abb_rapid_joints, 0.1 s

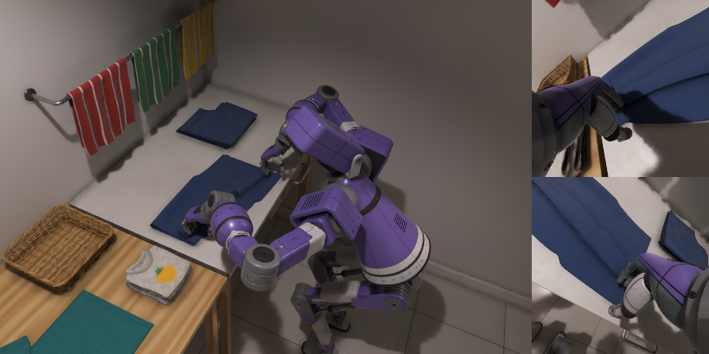R joints 136 49 -88 137 81 -91 88, 398 -108 867, -29 1 -96, 96 -1 -29, 49, tips 15 15 124, 21 79 125, 4 79 125, -12 80 122. L joints -7 109 43 123 74 -59 54, 505 281 865, -6 0 -100, -100 1 6, 48, tips 15 -15 124, 21 -79 125, 4 -79 125, -13 -79 122. Torso joints 263. Base. Camera -40 1071 2032, 27 -67 -69, -91 -42 5
T_ROB_R: MoveAbsJ [136.0,49.2,-88.0,137.1,81.1,-91.0,88.4], vmax, fine, tool0;
T_ROB_R: g_MoveTo 49.2;
T_ROB_R: Set_thumb [15.0,15.0,124.2];
T_ROB_R: Set_index [21.3,78.9,125.1];
T_ROB_R: Set_middle [3.9,79.3,125.1];
T_ROB_R: Set_ring [-12.3,79.7,121.9];
T_ROB_L: MoveAbsJ [-6.6,109.3,43.1,123.2,74.1,-59.1,54.1], vmax, fine, tool0;
T_ROB_L: g_MoveTo 48.5;
T_ROB_L: Set_thumb [15.1,-15.4,124.2];
T_ROB_L: Set_index [21.1,-78.7,125.4];
T_ROB_L: Set_middle [4.0,-79.0,125.4];
T_ROB_L: Set_ring [-12.8,-79.3,121.5];
Set_torso [263.3];
Set_base [0.0,0.0,0.0];

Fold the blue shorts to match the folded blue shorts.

T_ROB_R: MoveAbsJ [137.8,49.0,-86.1,136.4,84.3,-92.4,87.8], vmax, fine, tool0;
T_ROB_R: g_MoveTo 54.1;
T_ROB_R: Set_thumb [15.0,12.0,124.2];
T_ROB_R: Set_index [21.3,81.9,125.0];
T_ROB_R: Set_middle [3.9,82.3,125.1];
T_ROB_R: Set_ring [-12.3,82.7,121.9];
T_ROB_L: MoveAbsJ [-3.9,108.6,43.9,123.4,77.3,-61.6,52.3], vmax, fine, tool0;
T_ROB_L: g_MoveTo 54.4;
T_ROB_L: Set_thumb [15.1,-11.4,124.2];
T_ROB_L: Set_index [21.1,-81.7,125.4];
T_ROB_L: Set_middle [4.0,-82.0,125.4];
T_ROB_L: Set_ring [-12.8,-82.3,121.5];
